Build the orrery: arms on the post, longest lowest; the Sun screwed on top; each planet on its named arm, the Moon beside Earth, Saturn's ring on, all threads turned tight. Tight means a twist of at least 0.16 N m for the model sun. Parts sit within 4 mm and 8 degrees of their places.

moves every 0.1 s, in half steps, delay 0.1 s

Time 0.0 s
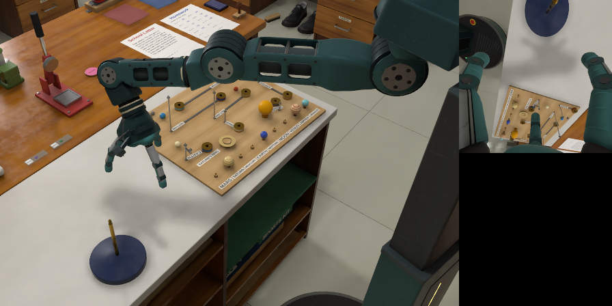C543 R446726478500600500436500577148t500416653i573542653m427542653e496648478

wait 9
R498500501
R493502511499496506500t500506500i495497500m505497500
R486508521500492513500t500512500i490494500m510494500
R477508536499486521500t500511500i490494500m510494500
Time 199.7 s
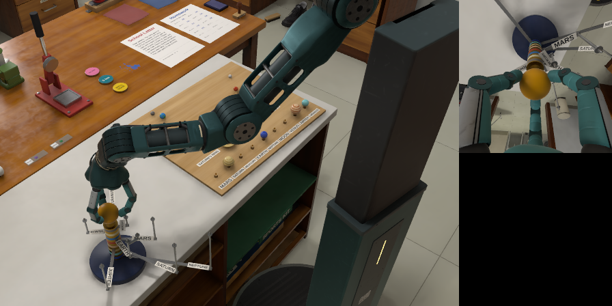C543 R427741452490598482551490415046t500469652i526515652m473516652e503685471

R500500500500534500500
R500500500499528498500
R500500500499524498500
R500500500500516500500
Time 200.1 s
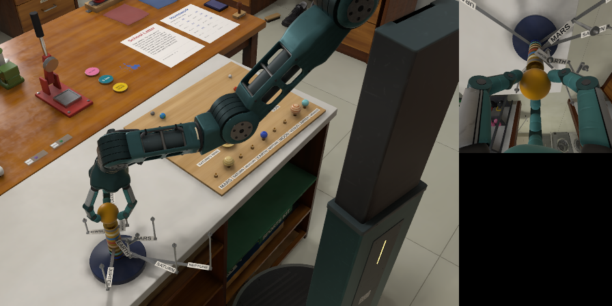C543 R427741452486598486527490404046t500469652i526515652m473516652e501682469

hold
hold
R498500501500500500500t500509497i488493495m513493495
R498500501502496499500t500502499i497498499m503498499
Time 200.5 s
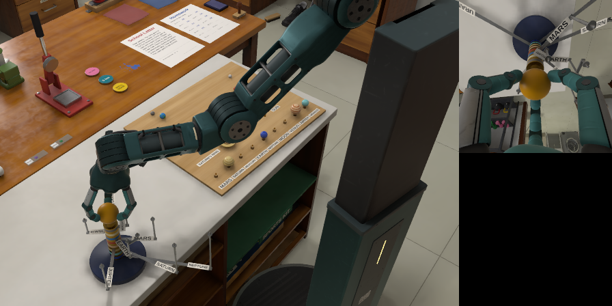C543 R427741452485598487521490403046t500469652i526515652m473516652e500681468

R498500501502486499500t500499500i501500500m499500500
R498502501502472496500t500499500i501501500m499501500
R497502500505452493500t500498500i501501500m499501500
R497502500508430494500t500497500i501501500m498501500
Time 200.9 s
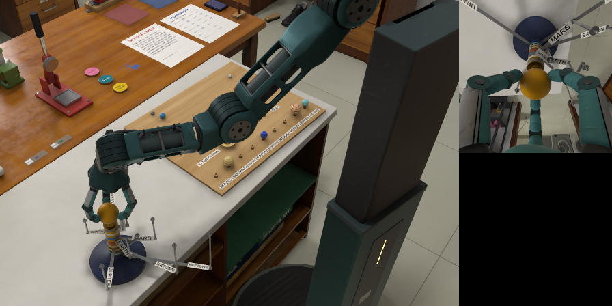C543 R427741452488598486532491406049t500467652i528516652m471517652e500681468

R497502500510412497500t500496500i502501500m497502500
R499502498513402497500t500498500i502501500m498501500
R500502497514396498500
R499500498514398501500i502501500m499501500
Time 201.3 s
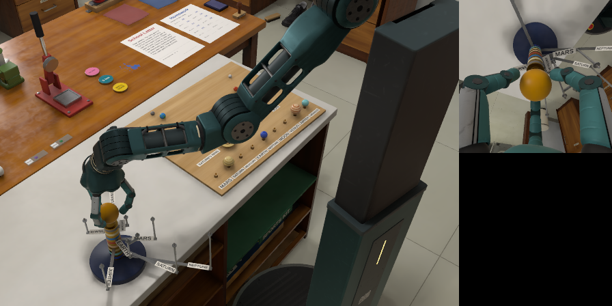C543 R426742452500600490580495441055t500463652i530517652m469518652e503684471

R500502500511414504500t500499500
R500500500507436505500
R501500502505466503500
R501500502501488502500
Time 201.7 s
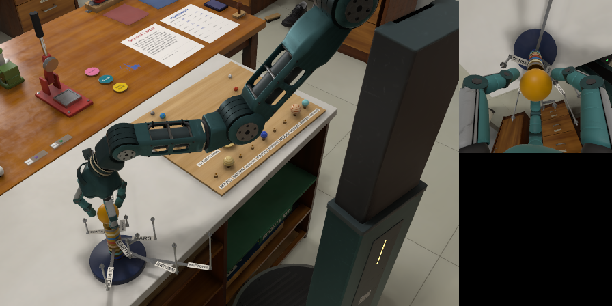C543 R426742452501600499600499500058t500463652i532518652m468519652e506687474

Ri501500500
hold
Rt500502500i498499500m502499500
Rt500507500i496498500m504497500
Rt500509500
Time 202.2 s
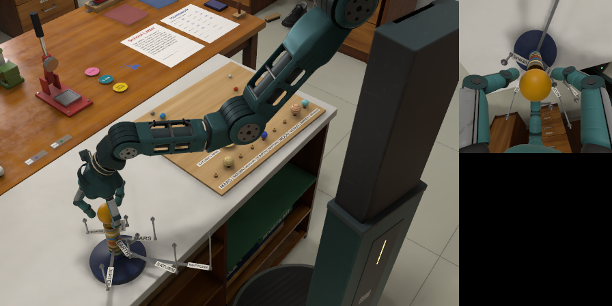C543 R426742452500600500600500506058t500463652i532519652m468519652e506688474

Rt500504500i496498500m504498500
R500500500t500498500i496498500m504497500
Rt500501500i499500500m501499500
Rt500508498i493496498m508496497
Rt500514496i486492494m515491494
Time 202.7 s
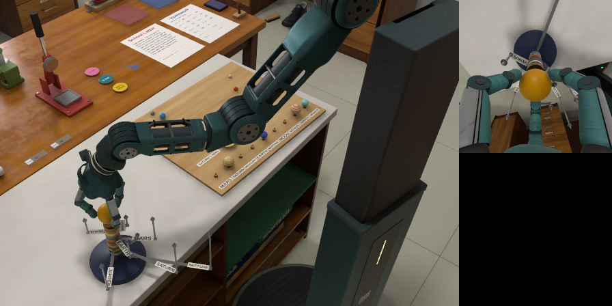C543 R426742452500600500600500505048t500468652i528516652m472516653e506688474

R500500500500504500500t500517494i480489491m520488491
R501498502500516500500i481489492
R501498502500528500500
R501498502500536500500
R501498502501538502500
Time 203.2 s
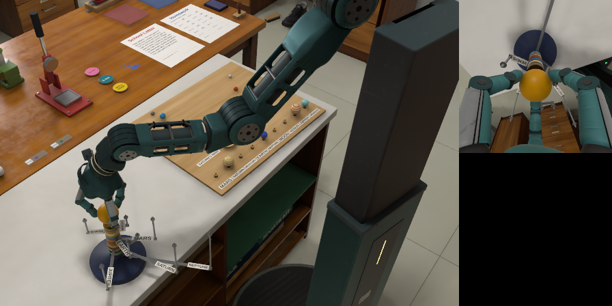C543 R426743452501600500600499495046t500469652i527516652m473516652e506687473

R500496500501536502500
R500496500501532502500
R500494500500528500500
R498494501500522500500
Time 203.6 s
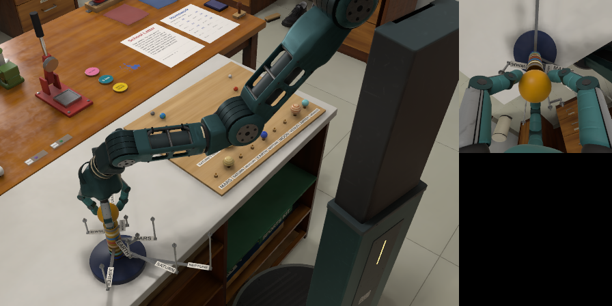C543 R426743452500600500596500471045t500469652i526515652m473515652e505686471

R498494501500514500500
R501494502
hold
hold
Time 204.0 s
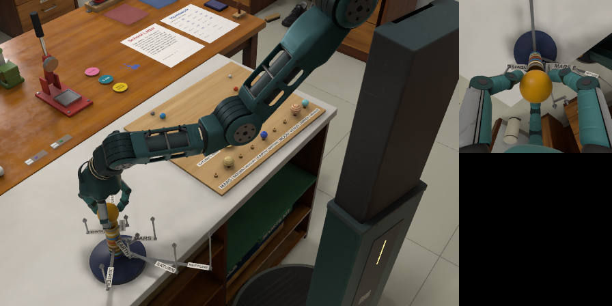C543 R426743452501600500593500462045t500470652i527515652m473515652e504685470

Rt500507498i490495497m510495497
Rt500499500i499500500m500500501
Ri501500500m499500500
Rt500499500i501501500m499501500
Rt500499500i501501500m499500499
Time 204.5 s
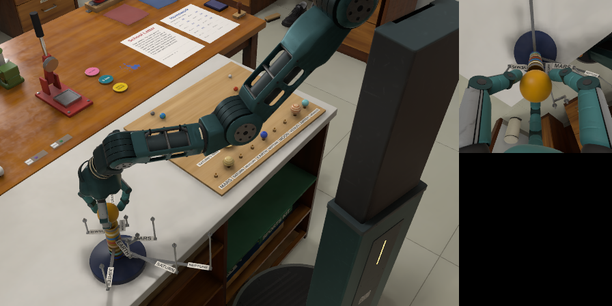C543 R426742452500600500592500462049t500468652i528516653m471517653e504685470

Rt500498500i502501500m499501499
Rt500497499
hold
Rt500498500
Ri501501500m499501500
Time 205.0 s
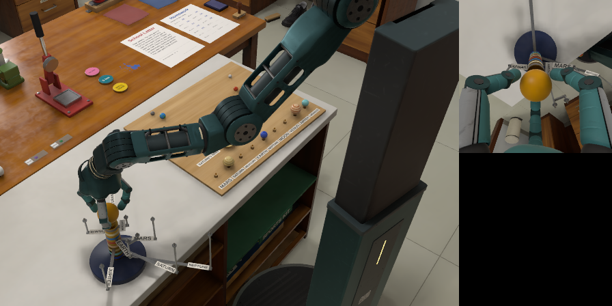C543 R426742452500600500592500461054t500464652i530518653m469518652e504685470

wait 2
R500480500
R501454502
R508430512500502500500
R515420530500504500500
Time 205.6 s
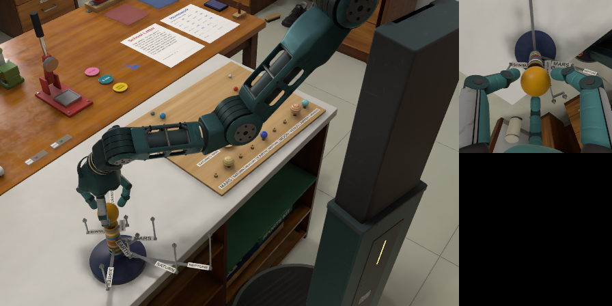C543 R426738452500600500592500461056t500464652i531518653m469518652e504685470

R529434556500508500500
R543456582500512500500
R555476595502514499500
R559486597502514499500
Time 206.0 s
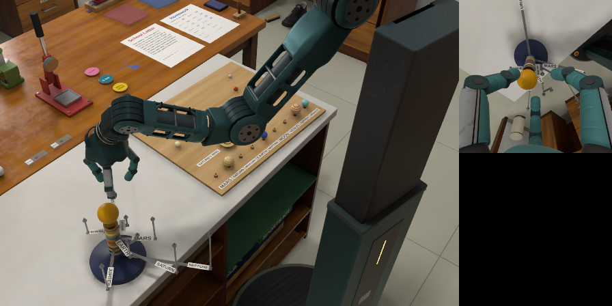C543 R432724463499600500590501456056t500464652i531518653m469518652e507689475

R562494595500514497500
R565500592500516497500
R568506589502518499500
R571508587502518499500
